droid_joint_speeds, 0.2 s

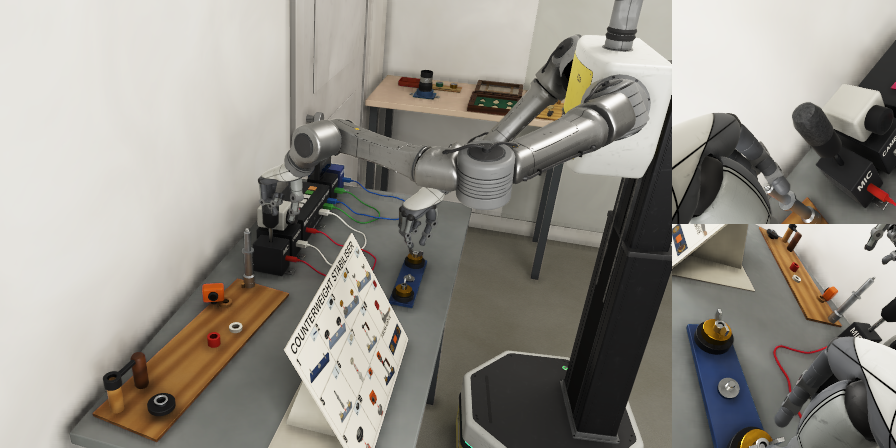R joints 36 5 -68 107 7 -87 52, 476 164 899, 0 0 -100, 84 55 0, 9, tips 16 32 134, 17 67 135, 7 47 80, -11 43 71. L joints 61 58 -56 80 78 -54 5, 786 337 1038, -2 0 -100, -88 47 1, 21, tips 14 -25 134, 17 -76 135, 7 -47 80, -11 -44 72. Torso joints 805. Base. Camera 497 1581 1703, 12 -87 -48, -99 -15 3

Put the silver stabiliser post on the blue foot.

[0.00, 0.00, 0.00, 0.00, 0.00, 0.00, 0.00, 0.94, 0.000, 0.001, 0.005, -0.003, -0.003, 0.001, 0.000, 0.000, 0.000, 0.005, 0.001, -0.004, 0.36, -0.57, -0.06, -1.09, -0.12, -0.03, 0.01, 0.80, 0.000, 0.000, 0.000, 0.000, 0.000, 0.000, 0.000, 0.000, 0.000, 0.000, 0.000, 0.000, 0.000, 0.000, 0.000, 0.00]
